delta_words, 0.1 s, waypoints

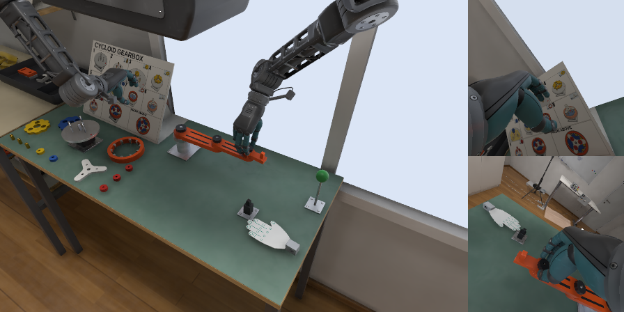R 44 622 755, -1 100 0, -60 0 -80, 25, tips 15 27 124, 24 66 126, 6 66 126, -10 40 66. L -348 536 937, 15 85 51, -24 53 -82, 52, tips 15 -14 124, 24 -81 126, 7 -80 125, -10 -40 66. Base. Camera 1555, 0 66 75, 100 0 0

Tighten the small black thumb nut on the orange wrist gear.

R right 2 cw 10 tipright 1 close 7t500506499i500494499m500496499r500500500 L near 1 cw 1 open 1t500500500i500500500m500500500r500500499 B500500500
